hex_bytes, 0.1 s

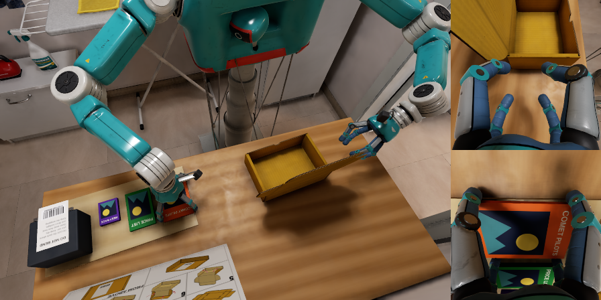R -161 692 223, 0 100 0, -43 0 -90, 126, tips 0 -76 121, 72 0 123, 0 71 123, -68 0 122. L 364 607 347, -71 65 -28, -68 -53 50, 59, tips 0 36 123, 36 0 123, 0 -36 123, -36 0 123. Base. Camera 708, -1 87 49, 100 1 0

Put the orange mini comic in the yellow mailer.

80080080080080080019E80085581278280080680077780A89280080180080080080080080087E800800800800800800800800800800800800800800800
